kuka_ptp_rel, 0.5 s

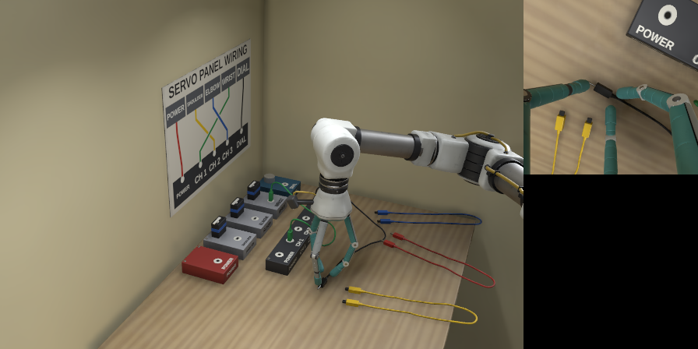R joints 76 73 -53 100 -94 100 -50, 533 -384 786, 1 4 -100, -28 -96 -4, 33, tips 0 -38 200, 14 8 200, -14 8 200. Torso joints 171. Base. Camera 434 725 1587, 19 -87 -46, -98 -22 1

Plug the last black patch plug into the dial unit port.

PTP_REL {A1 -1.67, A2 0.29, A3 -0.55, A4 0.05, A5 -0.63, A6 -2.12, A7 -0.30}
